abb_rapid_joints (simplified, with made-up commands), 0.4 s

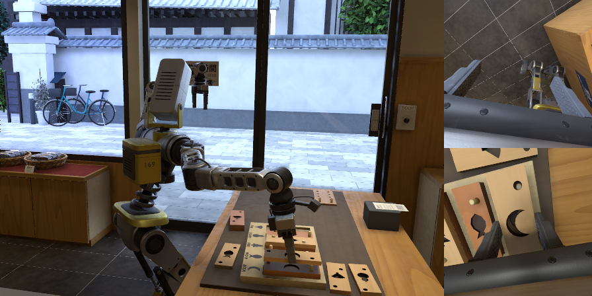R joints 92 120 -81 52 -92 87 -27, 38 -791 928, 16 -14 -98, -66 -75 0, 51. L joints -26 142 40 59 130 -113 7, 432 377 1220, 0 0 -100, 0 -100 0, 110. Torso joints 342. Base. Camera -669 -1504 1403, 55 82 -19, 83 -55 2
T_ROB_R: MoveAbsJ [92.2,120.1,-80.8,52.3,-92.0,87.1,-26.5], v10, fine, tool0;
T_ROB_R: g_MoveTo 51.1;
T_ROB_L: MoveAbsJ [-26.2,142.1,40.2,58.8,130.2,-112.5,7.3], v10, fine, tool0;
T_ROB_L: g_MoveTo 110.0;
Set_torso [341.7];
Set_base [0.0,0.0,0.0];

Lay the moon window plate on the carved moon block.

T_ROB_R: MoveAbsJ [94.2,120.6,-84.9,52.9,-91.3,84.6,-26.6], v50, fine, tool0;
T_ROB_R: g_MoveTo 41.0;
Set_base [-0.3,-0.1,0.0];
